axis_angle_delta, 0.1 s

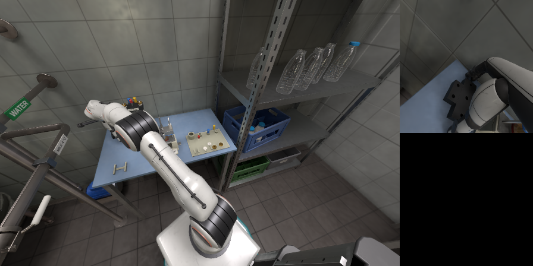R 868 102 826, -2 -9 -100, 98 -21 0, 136, tips 21 -15 175, 34 148 177, 9 148 178, -14 57 94, -31 55 84. Base. Camera 5 104 1461, 54 -46 -70, -65 -76 0

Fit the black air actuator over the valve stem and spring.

position: 0.0 0.0 0.0; gripper: 13.1; thumb: 0.0 1.0 0.1; index: 0.0 -0.5 0.0; middle: 0.0 -0.6 0.0; ring: 0.0 0.0 0.0; little: 0.0 0.0 0.0
base: 0.0 0.0 0.0
